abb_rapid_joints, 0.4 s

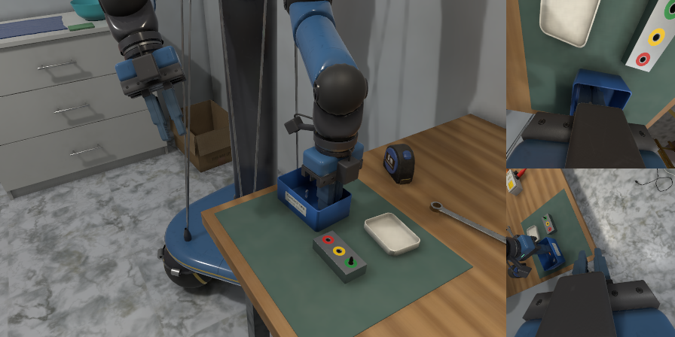R joints -34 12 92 12 -70 2, 513 126 180, 35 46 -82, 56 -80 -21, 16. L joints 24 4 80 0 -84 30, 423 370 20, 0 0 -100, 82 -58 1, 5. Torso joints 787. Camera 960 456 477, -75 -32 -57, -37 93 -4
T_ROB_R: MoveAbsJ [-33.9,11.8,92.0,11.6,-70.4,2.1], vmax, fine, tool0;
T_ROB_R: g_MoveTo 16.0;
T_ROB_L: MoveAbsJ [24.4,4.2,80.4,0.3,-84.5,30.4], vmax, fine, tool0;
T_ROB_L: g_MoveTo 4.9;
Set_torso [787.5];

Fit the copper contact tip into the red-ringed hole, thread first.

T_ROB_R: MoveAbsJ [-35.1,10.8,90.6,15.4,-63.1,-3.9], vmax, fine, tool0;
T_ROB_L: MoveAbsJ [24.3,3.2,89.3,0.3,-92.4,30.5], vmax, fine, tool0;
T_ROB_L: g_MoveTo 0.4;
